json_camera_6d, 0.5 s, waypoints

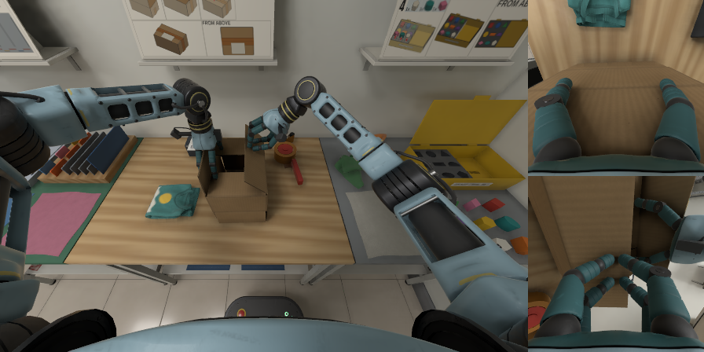R -34 -109 575, -69 46 55, -72 -41 -56, 4, tips 19 -10 131, 19 11 131, -19 12 132, -19 -10 131. L -172 -51 595, 0 62 78, -1 -78 62, 112, tips 19 66 131, 19 -66 131, -19 -66 131, -19 66 131. Base. Head 0 52. Camera 639, 0 -62 -78
{"right": {"position": [-0.034, -0.109, 0.575], "rotation": [0.027, 0.786, -0.618, -0.720, -0.414, -0.558], "gripper": 0.004, "thumb": [0.019, -0.010, 0.131], "index": [0.019, 0.011, 0.131], "middle": [-0.019, 0.012, 0.132], "ring": [-0.019, -0.010, 0.131]}, "left": {"position": [-0.172, -0.051, 0.595], "rotation": [-1.000, 0.009, -0.007, -0.012, -0.785, 0.620], "gripper": 0.112, "thumb": [0.019, 0.066, 0.131], "index": [0.019, -0.066, 0.131], "middle": [-0.019, -0.066, 0.131], "ring": [-0.019, 0.066, 0.131]}, "base": [0.000, 0.000, 0.000], "head": [0.001, 0.900]}

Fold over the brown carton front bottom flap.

{"right": {"position": [-0.044, -0.104, 0.582], "rotation": [0.029, 0.785, -0.618, -0.739, -0.400, -0.542], "gripper": 0.011, "thumb": [0.019, -0.009, 0.131], "index": [0.019, 0.018, 0.133], "middle": [-0.019, 0.010, 0.131], "ring": [-0.019, -0.010, 0.131]}, "left": {"position": [-0.171, -0.051, 0.596], "rotation": [-1.000, 0.002, 0.001, -0.001, -0.784, 0.621], "gripper": 0.112, "thumb": [0.017, 0.066, 0.131], "index": [0.019, -0.066, 0.131], "middle": [-0.019, -0.065, 0.131], "ring": [-0.019, 0.066, 0.131]}, "base": [0.000, 0.000, 0.000], "head": [0.001, 0.900]}
